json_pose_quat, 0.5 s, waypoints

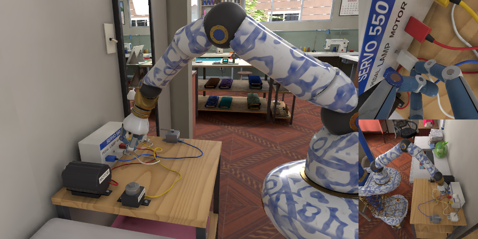R 678 -115 58, 40 5 -91, -92 1 -40, 7, tips 0 21 116, 7 -1 143, -7 -1 143. Base. Camera 298 601 448, 24 -91 -33, -97 -24 -3
{"arm": {"position": [0.678, -0.115, 0.058], "rotation": [0.162, -0.693, 0.690, -0.128], "gripper": 0.007, "thumb": [0.000, 0.021, 0.116], "index": [0.007, -0.001, 0.143], "middle": [-0.007, -0.001, 0.143]}, "base": [0.000, 0.000, 0.000]}

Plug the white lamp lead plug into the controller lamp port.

{"arm": {"position": [0.687, -0.115, 0.058], "rotation": [0.163, -0.693, 0.690, -0.129], "gripper": 0.012, "index": [-0.010, -0.003, 0.133], "middle": [0.010, -0.003, 0.133]}}
